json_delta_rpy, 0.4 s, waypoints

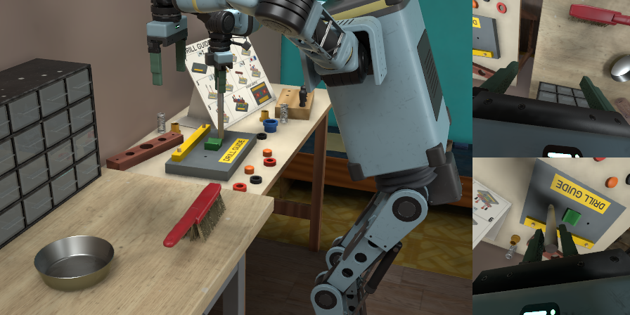R 492 -77 212, 0 0 -100, -64 77 0, 28. L 408 438 404, 0 0 -100, 0 100 0, 110. Base. Camera -208 1657 786, 32 -86 -40, -94 -35 0

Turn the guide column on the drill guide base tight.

{"right": {"position": {"x": 0.2, "y": -0.1, "z": -0.2}, "rotation": {"roll": -0.2, "pitch": 0.1, "yaw": 48.1}, "grip": 0.25}, "left": {"rotation": {"roll": 0.1, "pitch": 0.0, "yaw": 0.0}}, "base": {"forward": 0.0, "left": 0.1, "turn_left": 0.0}}
